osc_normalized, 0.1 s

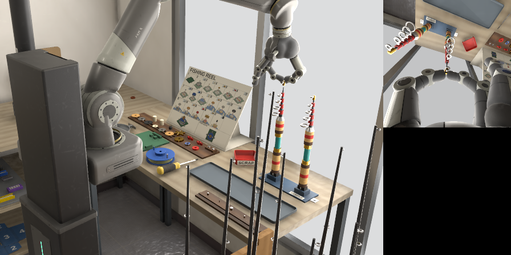R 680 -219 397, 26 3 -97, -18 98 -2, 1, tips 0 -15 158, 30 95 176, 0 9 160, -30 102 174. Base. Camera -612 -1038 856, 66 64 -39, 70 -71 1

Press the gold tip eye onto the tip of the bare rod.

[0.002, 0.002, 0.002, -0.032, -0.008, -0.032, 1.00, 0.000, 0.000, 0.000, 0.000, 0.000, 0.000, 0.000, 0.000, 0.000, 0.000, 0.000, 0.000, 0.000, 0.000, 0.000]
